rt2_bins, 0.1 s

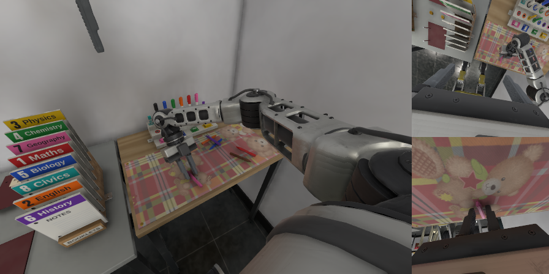R 407 -197 17, -58 -5 -81, 9 -100 0, 24. L 433 -11 420, 0 0 -100, 0 -100 0, 110. Base. Head -36 40. Camera 109 -49 459, 62 -45 -64, -58 -81 0

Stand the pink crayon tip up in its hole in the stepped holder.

0 128 128 128 128 128 128 235 128 128 128 128 128 128 0 128 128 128 128 128
